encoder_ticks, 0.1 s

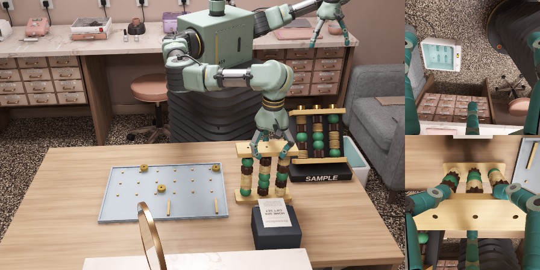R joints 99 37 -90 69 -126 121 -32, 598 -284 199, 0 1 -100, -92 -40 0, 70, tips 0 -41 146, 34 18 146, -43 24 147. L joints 120 58 -81 118 -115 145 -80, 351 286 339, 0 0 -100, 0 -100 0, 142, tips 0 82 147, 71 -41 147, -71 -41 147. Torso joints 323. Base. Camera 1208 -1007 859, -66 52 -54, 62 78 -2
3179,2467,1023,2837,620,3419,1685,70,0,-41,146,34,18,146,-43,24,147,3417,2708,1127,3393,735,3697,1139,142,0,82,147,71,-41,147,-71,-41,147,323,0,0,2048

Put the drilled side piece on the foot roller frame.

3171,2468,1025,2840,619,3412,1690,55,0,-37,146,30,17,145,-33,18,145,3417,2708,1127,3393,735,3697,1139,142,0,82,147,71,-41,147,-71,-41,147,323,0,0,2048
